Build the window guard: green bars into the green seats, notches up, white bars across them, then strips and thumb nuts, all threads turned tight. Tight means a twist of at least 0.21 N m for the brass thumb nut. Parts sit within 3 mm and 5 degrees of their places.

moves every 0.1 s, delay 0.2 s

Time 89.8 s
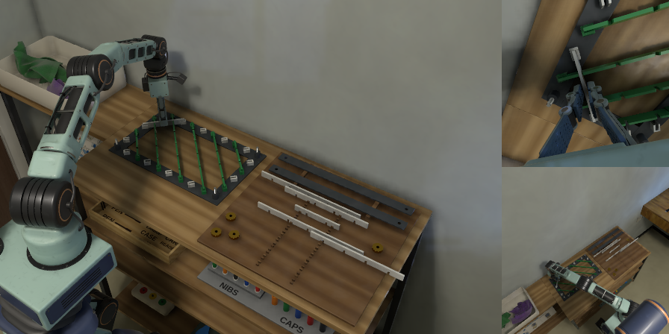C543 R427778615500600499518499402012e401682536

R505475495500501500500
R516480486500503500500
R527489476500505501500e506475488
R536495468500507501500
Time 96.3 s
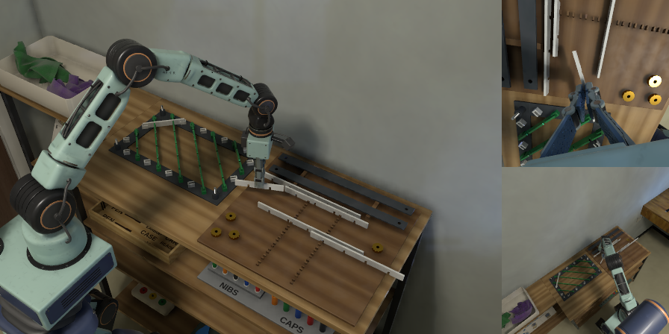C543 R502766527498600499487499401004e435650498

R452500524500486501500
R454500523500486501500
R460500520500488501500
R467501516500491501500e485495505
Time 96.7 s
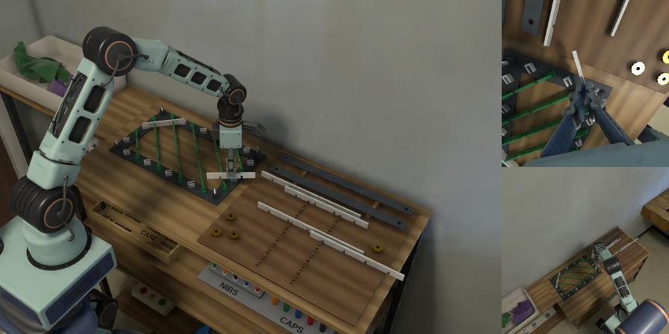C543 R482766538497600499509499400004e425644499

R479507510500494501500
R492512504
R499513501
R501510500
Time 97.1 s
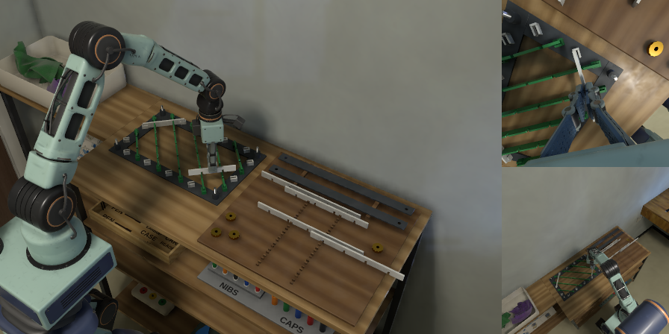C543 R472769542497600498519499402004e421644502

R500505500
hold
hold
hold
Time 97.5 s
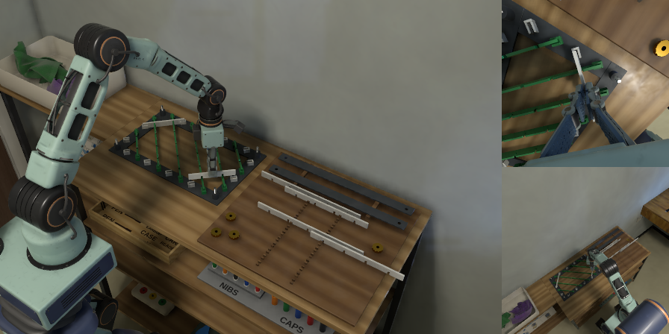C543 R472772542496600498518499402004e422645503

R500500500
R500501499
R499502499499499500500
R499503500
R500504501
R500505500
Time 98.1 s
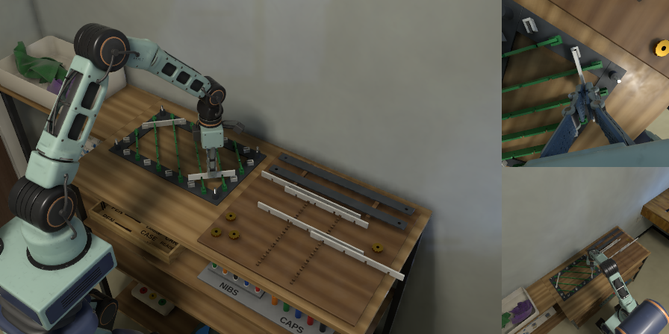C543 R472773542496600497519498402004e422645503

R500505499
R500504499500500501500
R500504500
R501503500500500501500
